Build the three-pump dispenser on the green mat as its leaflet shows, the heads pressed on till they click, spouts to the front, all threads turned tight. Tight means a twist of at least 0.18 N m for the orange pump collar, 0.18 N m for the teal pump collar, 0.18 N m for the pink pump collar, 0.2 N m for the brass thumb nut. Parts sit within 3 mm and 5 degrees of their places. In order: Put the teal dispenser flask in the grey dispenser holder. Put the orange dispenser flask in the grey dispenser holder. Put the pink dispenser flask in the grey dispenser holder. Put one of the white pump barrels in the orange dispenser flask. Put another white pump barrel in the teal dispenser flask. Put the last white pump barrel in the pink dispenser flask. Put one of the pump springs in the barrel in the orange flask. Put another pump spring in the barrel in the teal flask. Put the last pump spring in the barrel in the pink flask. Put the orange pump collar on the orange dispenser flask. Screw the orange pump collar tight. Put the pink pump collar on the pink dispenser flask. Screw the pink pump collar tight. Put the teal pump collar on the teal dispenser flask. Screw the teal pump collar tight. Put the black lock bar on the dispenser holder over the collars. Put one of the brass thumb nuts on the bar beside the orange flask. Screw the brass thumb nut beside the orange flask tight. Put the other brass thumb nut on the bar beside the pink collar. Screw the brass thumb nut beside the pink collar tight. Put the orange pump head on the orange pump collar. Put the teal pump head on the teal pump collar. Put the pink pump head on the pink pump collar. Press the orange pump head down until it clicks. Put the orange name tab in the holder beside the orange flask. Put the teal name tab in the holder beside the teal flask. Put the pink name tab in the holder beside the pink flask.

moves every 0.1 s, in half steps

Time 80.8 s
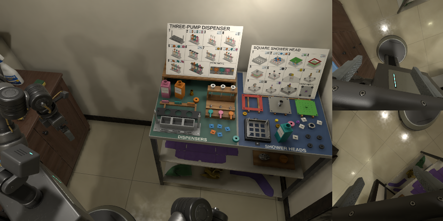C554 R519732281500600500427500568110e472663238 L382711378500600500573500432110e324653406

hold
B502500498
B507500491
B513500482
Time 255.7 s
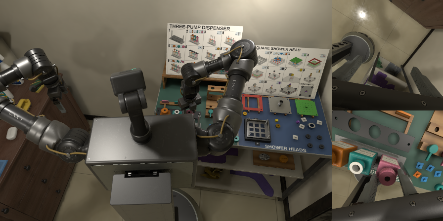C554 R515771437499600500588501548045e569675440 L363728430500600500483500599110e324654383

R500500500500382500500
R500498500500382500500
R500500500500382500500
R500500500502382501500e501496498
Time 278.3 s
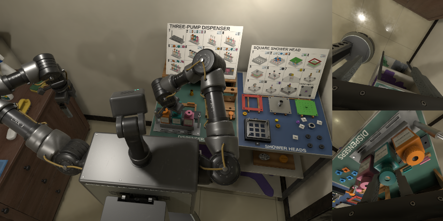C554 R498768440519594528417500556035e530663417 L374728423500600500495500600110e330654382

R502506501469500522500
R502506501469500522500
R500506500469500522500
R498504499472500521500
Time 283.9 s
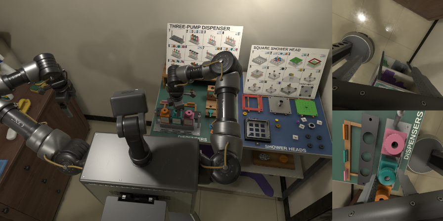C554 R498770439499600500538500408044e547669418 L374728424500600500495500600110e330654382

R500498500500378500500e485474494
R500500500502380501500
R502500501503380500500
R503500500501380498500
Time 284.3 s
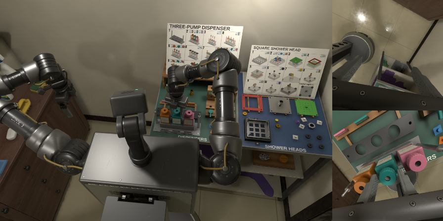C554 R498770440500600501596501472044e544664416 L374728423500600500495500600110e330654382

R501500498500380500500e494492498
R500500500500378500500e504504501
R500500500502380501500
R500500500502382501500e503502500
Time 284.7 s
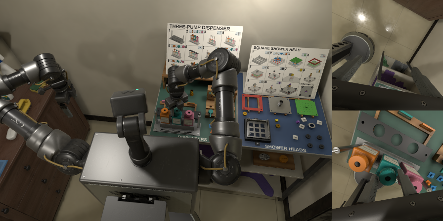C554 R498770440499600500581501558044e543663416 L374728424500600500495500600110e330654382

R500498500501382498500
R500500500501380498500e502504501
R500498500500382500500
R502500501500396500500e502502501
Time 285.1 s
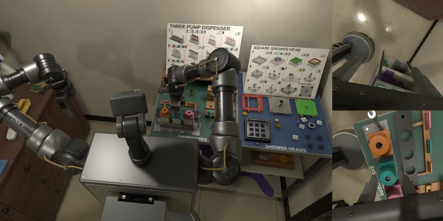C554 R498770440499600500508500600044e543663416 L374728424500600500495500600110e330654382

R500500500500416500487e503506502
R501502498500450500500
hold
R500498500
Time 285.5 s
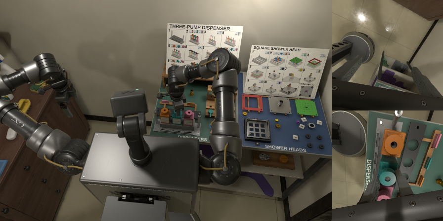C554 R498770440499600500477500597035e544664416 L374728424500600500495500600110e330654382

R500498500500506500500
R500498500500530500495
R500500500500558500500
R500500500500588500500
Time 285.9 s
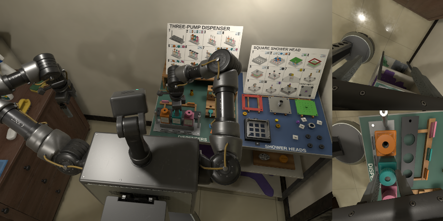C554 R498770440500600500507500600035e545665417 L374728424500600500495500600110e330654382

R500500500500608500500
R501500498499616502500
R501500498499618502500
R501500498500616500500
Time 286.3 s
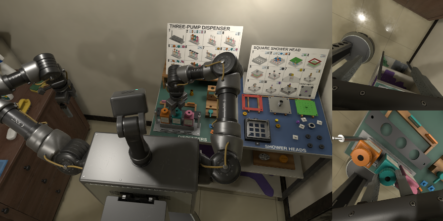C554 R498770440499600501580500559035e548670418 L374728424500600500495500600110e330654382

R498500499500618500500e506520505
R498500499499618502500
R498500499499618502500
R500500500499618502500
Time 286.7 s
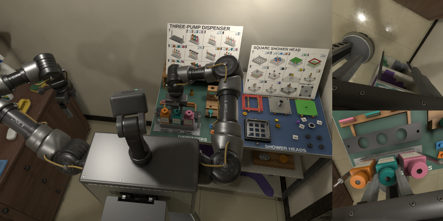C554 R498770440500600501599500487035e550675419 L374728424500600500495500600110e330654382

R500500500499618502500e508522503
R500500500499620502500e503502500
R498500499499618502500e498494499
R498500499499616502500
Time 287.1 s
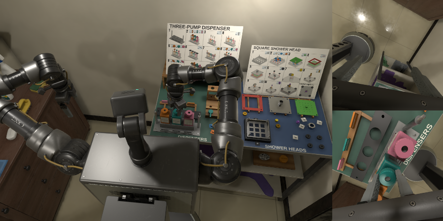C554 R498770440500600500544500410035e551677419 L374728423500600500495500600110e330654382

R498500499499616502500e503500500
R500500500500618500500
R500500500500618500500e498492499
R501500498500618500500e503498500
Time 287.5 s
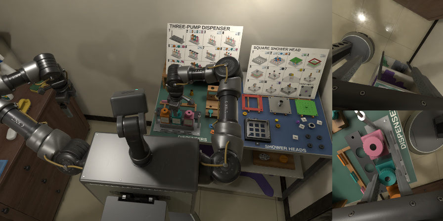C554 R498770440500600500459500409035e551678419 L374728424500600500495500600110e330654382

R501500498499618502500e504506501
R501500498499618502500e500500500
R501500498499612502500
R498500499499582502500e500504500
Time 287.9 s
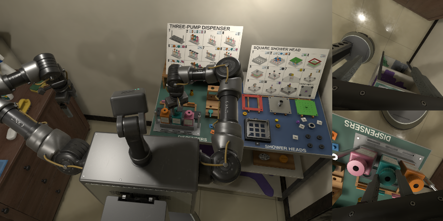C554 R498771440499600501405500469035e552678419 L374728424500600500495500600110e330654382

R498500499497548500500
R498498499500520500500
hold
hold
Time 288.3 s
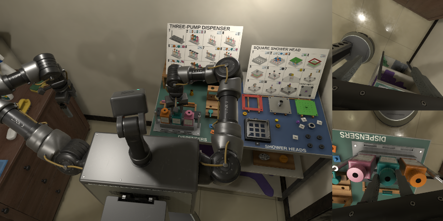C554 R498770439500600501402500483035e551678419 L374728424500600500495500600110e330654382

R500500500499500502500
hold
hold
R500498500500500500510
R500498500500500500509
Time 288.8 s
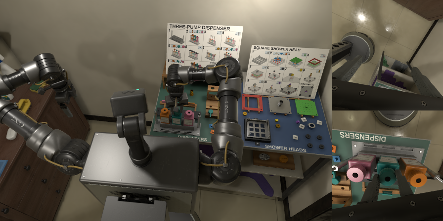C554 R498771440500600500402500483035e551679419 L374728424500600500495500600110e330654382

hold
hold
R501500498500494500500
R501500498500458500500
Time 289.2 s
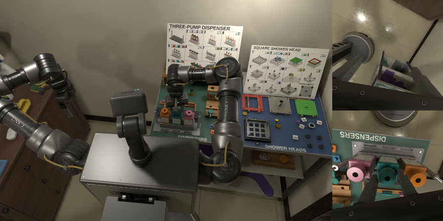C554 R498770440500600500402500481044e551678419 L374728423500600500495500600110e330654382

R500500500500420500500
R500500500500396500500
R500500500500386500500e492478497
R500500500500382500500
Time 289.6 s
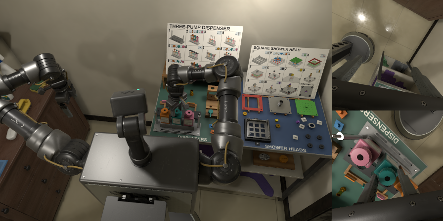C554 R498770440499600500438500422044e550675419 L374728424500600500495500600110e330654382

R500500500502378501500e489470494
R500500500502378501500
R501498498501378498500
R500498500501378498500
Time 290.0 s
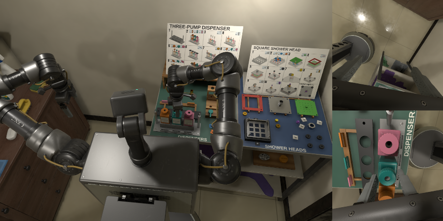C554 R498770439499600500522500403044e548670418 L374728423500600500495500600110e330654382

R500500500500380500500e485474494
R500500500500382500500
R500498500502380501500
R500498500502380501500
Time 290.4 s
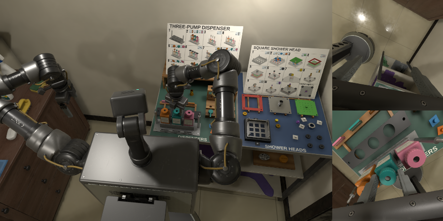C554 R498770440499600500590501457044e544665417 L374728424500600500495500600110e330654382

R501500498501380498500e494492498
R501500498501380498500e497500500
R500500500500380500500e502502501
R500500500500380500500e500500500
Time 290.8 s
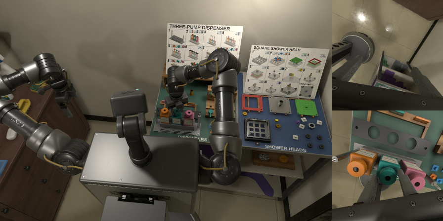C554 R498770440500600500590500544044e544664417 L374728424500600500495500600110e330654382

R500500500502380501500e503500500
R500500500502380501500
R500498500500382500500e500500500
R500500500501394498500
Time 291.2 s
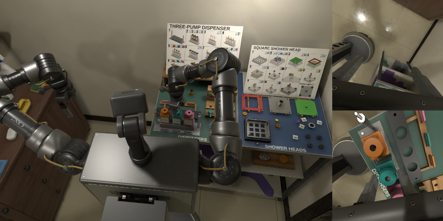C554 R498770440499600500523500597044e543663416 L374728423500600500495500600110e330654382

R501502498500414500487e500500500
R500500500500450500500
hold
R500498500500498500500
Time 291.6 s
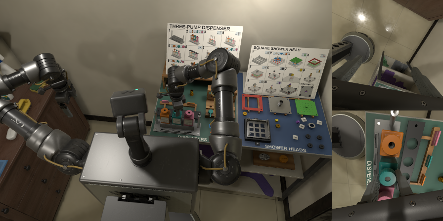C554 R498771440499600500483500598035e543663416 L374728424500600500495500600110e330654382

R501500498500506500500
R501500498500542500495
R500500500500580500500
R500500500500606500500
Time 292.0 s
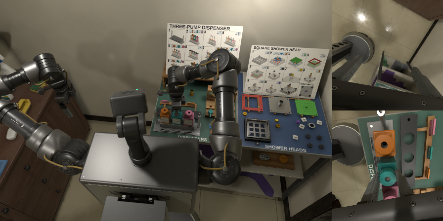C554 R498771439499600500503500600035e545665417 L374728423500600500495500600110e330654382

R500500500499616502500
R501500498499620502500
R501500498499620502500
R500500500498620499500e509520504
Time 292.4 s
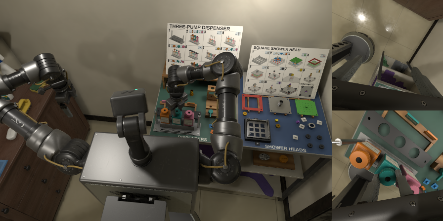C554 R498771440499600501584500554035e549671418 L374728424500600500495500600110e330654382

R498500499497620500500
R498500499499620502500
R498500499499620502500
R500500500499620502500e508520503
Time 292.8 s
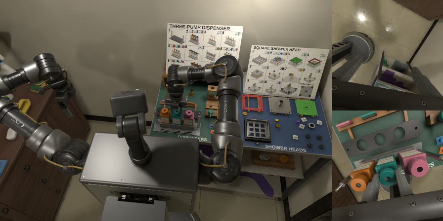C554 R498771440500600501595501468035e551676419 L374728424500600500495500600110e330654382

R500500500499620502500
R498500499499620502500e503500500
R498500499500620500500
R498500499500620500500e500500500
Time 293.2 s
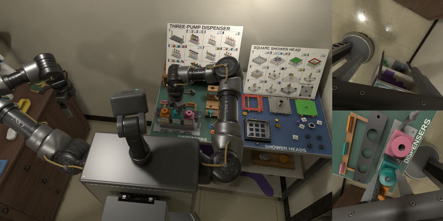C554 R498771440500600501534501406035e551678419 L374728424500600500495500600110e330654382

R500500500499620502500e503500500
R500500500499622502500e503500500
R500500500499620502500e498494499
R501500498499620502500
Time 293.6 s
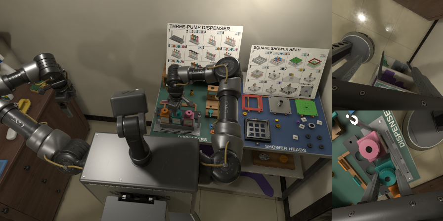C554 R498771440499600501448500415035e551678419 L374728424500600500495500600110e330654382

R500500497499618502500
R500500497499606502500e503516502
R500500500497586500500e496490499
R500500500497550500500
